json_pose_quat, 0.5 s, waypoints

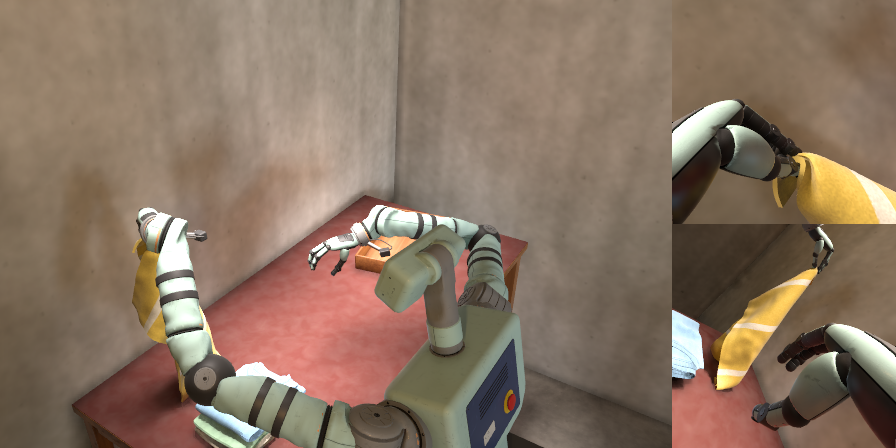R 512 -191 271, 31 39 -87, 53 68 50, 50, tips 13 8 104, 18 71 105, 4 71 105. L 734 153 473, 54 -19 -82, -77 28 -57, 0, tips 10 -30 106, 18 -42 106, 3 -42 106. Base. Camera -281 845 1151, 51 -70 -50, -82 -58 -2
{"right": {"position": [0.512, -0.191, 0.271], "rotation": [0.085, 0.314, 0.914, 0.244], "gripper": 0.050, "thumb": [0.013, 0.008, 0.104], "index": [0.018, 0.071, 0.105], "middle": [0.004, 0.071, 0.105]}, "left": {"position": [0.734, 0.153, 0.473], "rotation": [0.173, -0.549, 0.780, -0.246], "gripper": 0.000, "thumb": [0.010, -0.030, 0.106], "index": [0.018, -0.042, 0.106], "middle": [0.003, -0.042, 0.106]}, "base": [0.000, 0.000, 0.000]}

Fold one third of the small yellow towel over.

{"right": {"position": [0.511, -0.191, 0.277]}, "left": {"position": [0.733, 0.153, 0.480], "thumb": [0.015, -0.056, 0.096], "index": [0.016, -0.027, 0.099], "middle": [0.004, -0.034, 0.102]}}
